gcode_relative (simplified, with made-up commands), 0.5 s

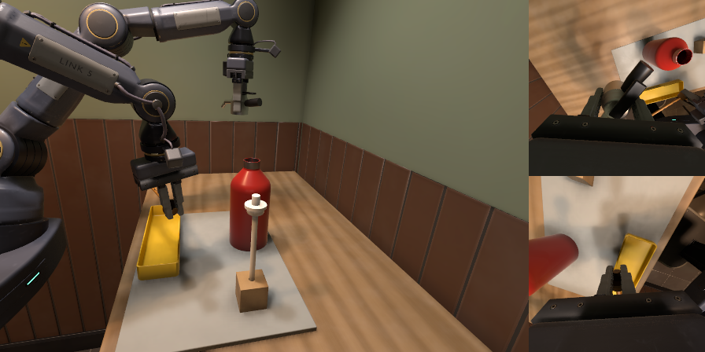R 431 138 138, 9 10 -99, -80 -59 -14, 12. L 543 404 326, 0 0 -100, -15 -99 0, 47. Base. Camera 597 -402 412, 3 94 -33, 100 -1 6

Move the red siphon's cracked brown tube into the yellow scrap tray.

T1 G91 G1 X-27.8 Y-18.3 Z-55.2 A-7.5 B2.9 C-20.0 S7.1
T2 G91 G1 X0.0 Y0.0 Z0.0 A0.0 B0.0 C0.0 S37.1
